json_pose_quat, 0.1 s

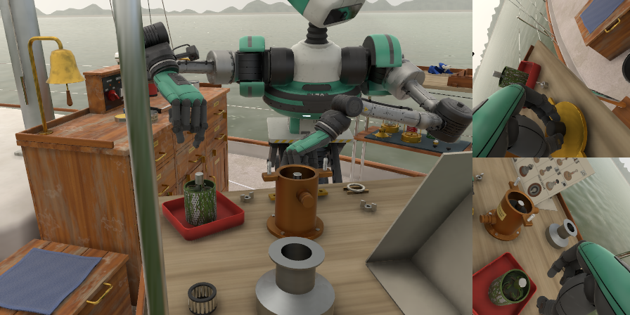R 582 -337 1068, 9 -5 -99, 65 76 2, 18, tips 15 23 124, 16 70 125, 6 44 74, -10 40 66, -22 39 60. L 469 -93 913, 33 -4 -94, -4 100 -5, 15, tips 15 -31 124, 23 -61 125, 6 -62 125, -10 -41 57, -21 -41 51. Base. Camera 1340 -216 1309, -94 -3 -35, -3 100 -1
{"right": {"position": [0.582, -0.337, 1.068], "rotation": [0.053, 0.348, 0.936, -0.008], "gripper": 0.018, "thumb": [0.015, 0.023, 0.124], "index": [0.016, 0.070, 0.125], "middle": [0.006, 0.044, 0.074], "ring": [-0.010, 0.040, 0.066], "little": [-0.022, 0.039, 0.060]}, "left": {"position": [0.469, -0.093, 0.913], "rotation": [0.168, -0.023, 0.985, -0.023], "gripper": 0.015, "thumb": [0.015, -0.031, 0.124], "index": [0.023, -0.061, 0.125], "middle": [0.006, -0.062, 0.125], "ring": [-0.010, -0.041, 0.057], "little": [-0.021, -0.041, 0.051]}, "base": [0.000, 0.000, 0.000]}

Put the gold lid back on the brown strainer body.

{"right": {"position": [0.584, -0.344, 1.080], "rotation": [0.010, 0.361, 0.932, 0.001], "gripper": 0.019, "little": [-0.021, 0.040, 0.059]}, "left": {"position": [0.468, -0.094, 0.945], "gripper": 0.001, "thumb": [0.017, -0.053, 0.116], "index": [0.022, -0.050, 0.121], "middle": [0.006, -0.052, 0.121], "ring": [-0.010, -0.043, 0.056]}}
